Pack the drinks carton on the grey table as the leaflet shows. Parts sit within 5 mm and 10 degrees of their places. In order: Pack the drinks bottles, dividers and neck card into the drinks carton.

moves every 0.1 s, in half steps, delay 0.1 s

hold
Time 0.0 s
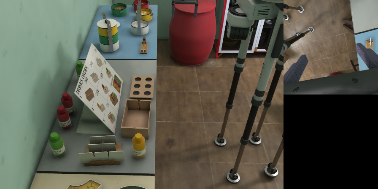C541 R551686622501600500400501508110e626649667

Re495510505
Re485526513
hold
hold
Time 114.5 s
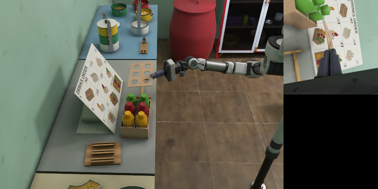C541 R503733547407513466488401495002e646745576

R492470404496500507500
R491482400496502507500
R490492396499502506500
R490498392499500506500
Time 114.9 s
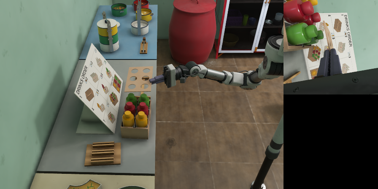C541 R501727526406507466493400498002e639756565

R490500392499500506500
R492502396497500505500
R492506402497500505500
R493514419499500504500
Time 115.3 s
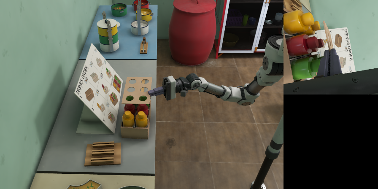C541 R499727504406503466497400499002e632768546

R495520438499502504500e499526420
R496524460e509522428
R498522479e510512455
R500514490e505504485
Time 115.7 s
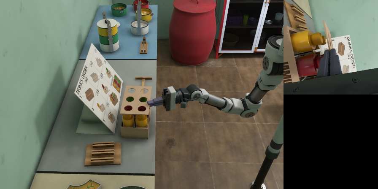C541 R498731492406500467500400500002e631774530

Re502500498
R500502500
hold
hold
R496502499e498502491
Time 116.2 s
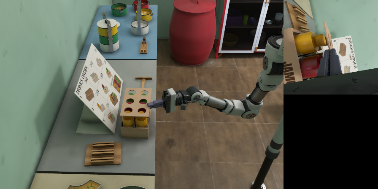C541 R498732491406500467500400500002e632774528

R495504497502498500500e497504485
R495510497e502504482
R497514497e505504485
R498518498500500502500
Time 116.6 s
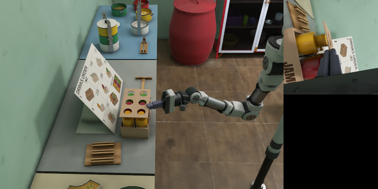C541 R497733491406500466500400499002e632775525

R498522500
R500526500
R500526500
R500520500
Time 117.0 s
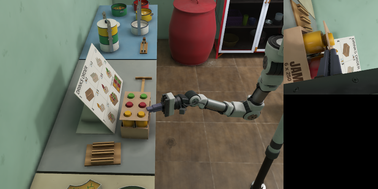C541 R497738490406499466501400499002e634775526

R500514500
hold
hold
hold
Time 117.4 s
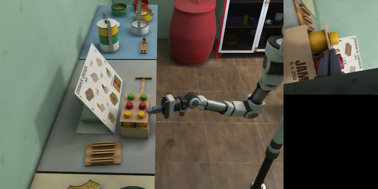C541 R497741491406499466501400500002e635774528

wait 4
R498500500
hold
hold
hold
R500500500500500500513
hold
hold
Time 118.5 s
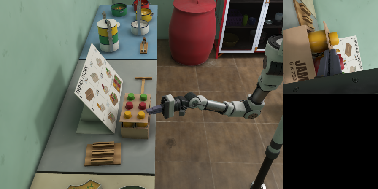C541 R497741490406499466501400500002e635774528

hold
hold
hold
R503500503
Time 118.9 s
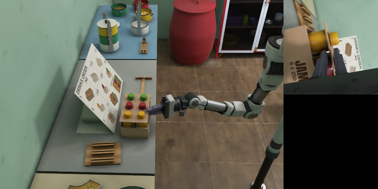C541 R497741490406499466501400500015e635774528

R511500504
R521498509
R530498511
R542496515500500500535
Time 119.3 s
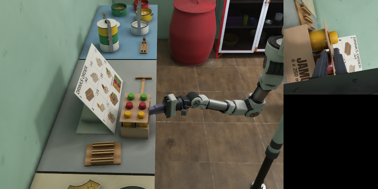C541 R500741492406499466501400500015e637774530

R555494518
R565490522
R571486523
R563486522
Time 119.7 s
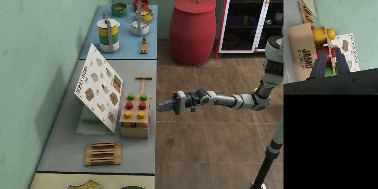C541 R513739496406499466501400500029e647771539

R550490517
R530494511
R513496505
hold
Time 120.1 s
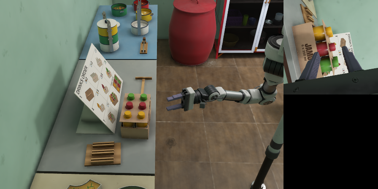C541 R522737499406500466501400500050e658767546

hold
hold
hold
hold
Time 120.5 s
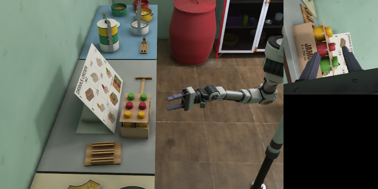C541 R522737499406499466501400500050e658766546

hold
hold
hold
